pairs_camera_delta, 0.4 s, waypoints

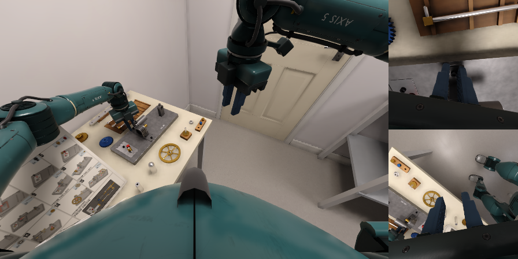R 94 -61 377, -1 65 76, 47 67 -57, 28. L -306 -13 732, 6 68 73, 75 -51 42, 14. Base. Head 0 50. Camera 593, 0 -64 -77

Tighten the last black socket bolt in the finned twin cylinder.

R: position x=+0 y=+0 z=+0 rotation rx=+0.3 ry=+0.0 rz=+0.1 | L: position x=-3 y=+3 z=-3 rotation rx=-0.7 ry=-35.8 rz=-42.1 grip=-1 | base forward=+1 left=+0 turn_left=+0.0 | head pan=+0.8 tilt=-0.3
